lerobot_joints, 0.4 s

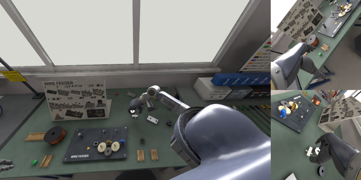R joints 81 53 -90 101 78 -68 -43, 425 -239 59, 0 0 -100, 54 84 0, 35, tips 15 13 125, 15 82 126, 6 44 74, -10 41 66, -21 39 59. L joints 88 58 -64 83 88 -93 -64, 403 438 133, 0 0 -100, -62 78 0, 96, tips 15 12 123, 21 -106 124, 4 -106 125, -13 -107 122, -28 -104 102. Torso joints 630. Base. Head -32 43. Camera 103 -43 647, 62 -38 -69, -52 -85 0
{"right_j1.pos": 81.0, "right_j2.pos": 52.8, "right_j3.pos": -89.9, "right_j4.pos": 101.3, "right_j5.pos": 77.6, "right_j6.pos": -68.5, "right_j7.pos": -42.8, "right_grip.pos": 37, "right_thumb_x.pos": 15.1, "right_thumb_y.pos": 12.5, "right_thumb_z.pos": 124.6, "right_index_x.pos": 15.1, "right_index_y.pos": 81.8, "right_index_z.pos": 125.6, "right_middle_x.pos": 6.5, "right_middle_y.pos": 43.7, "right_middle_z.pos": 74.1, "right_ring_x.pos": -9.9, "right_ring_y.pos": 40.5, "right_ring_z.pos": 66.2, "right_little_x.pos": -21.3, "right_little_y.pos": 39.1, "right_little_z.pos": 59.2, "left_j1.pos": 88.1, "left_j2.pos": 58.4, "left_j3.pos": -63.8, "left_j4.pos": 83.1, "left_j5.pos": 88.0, "left_j6.pos": -93.1, "left_j7.pos": -63.5, "left_grip.pos": 100, "left_thumb_x.pos": 15.1, "left_thumb_y.pos": 12.0, "left_thumb_z.pos": 123.1, "left_index_x.pos": 21.1, "left_index_y.pos": -105.7, "left_index_z.pos": 124.2, "left_middle_x.pos": 4.0, "left_middle_y.pos": -106.2, "left_middle_z.pos": 125.3, "left_ring_x.pos": -12.5, "left_ring_y.pos": -106.9, "left_ring_z.pos": 121.5, "left_little_x.pos": -28.1, "left_little_y.pos": -104.4, "left_little_z.pos": 102.2, "t1.pos": 630.4, "forward.pos": 0.0, "left.pos": 0.0, "turn_left.pos": 0.0, "pan.pos": -31.6, "tilt.pos": 43.3}

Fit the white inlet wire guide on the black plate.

{"right_j1.pos": 81.5, "right_j2.pos": 51.8, "right_j3.pos": -90.7, "right_j4.pos": 100.4, "right_j5.pos": 77.5, "right_j6.pos": -67.8, "right_j7.pos": -44.7, "right_grip.pos": 37, "right_thumb_x.pos": 15.5, "right_thumb_y.pos": 12.0, "right_thumb_z.pos": 124.9, "right_index_x.pos": 15.1, "right_index_y.pos": 81.6, "right_index_z.pos": 125.6, "right_middle_x.pos": 6.5, "right_middle_y.pos": 43.7, "right_middle_z.pos": 73.4, "right_ring_x.pos": -9.9, "right_ring_y.pos": 40.6, "right_ring_z.pos": 66.4, "right_little_x.pos": -21.4, "right_little_y.pos": 39.2, "right_little_z.pos": 59.2, "left_j1.pos": 88.0, "left_j2.pos": 58.5, "left_j3.pos": -63.8, "left_j4.pos": 83.1, "left_j5.pos": 88.0, "left_j6.pos": -93.1, "left_j7.pos": -63.5, "left_grip.pos": 100, "left_thumb_x.pos": 15.1, "left_thumb_y.pos": 12.0, "left_thumb_z.pos": 123.1, "left_index_x.pos": 21.1, "left_index_y.pos": -105.7, "left_index_z.pos": 124.2, "left_middle_x.pos": 4.0, "left_middle_y.pos": -106.2, "left_middle_z.pos": 125.3, "left_ring_x.pos": -12.5, "left_ring_y.pos": -106.9, "left_ring_z.pos": 121.5, "left_little_x.pos": -28.1, "left_little_y.pos": -104.4, "left_little_z.pos": 102.2, "t1.pos": 630.4, "forward.pos": 0.0, "left.pos": 0.0, "turn_left.pos": 0.0, "pan.pos": -31.6, "tilt.pos": 43.3}
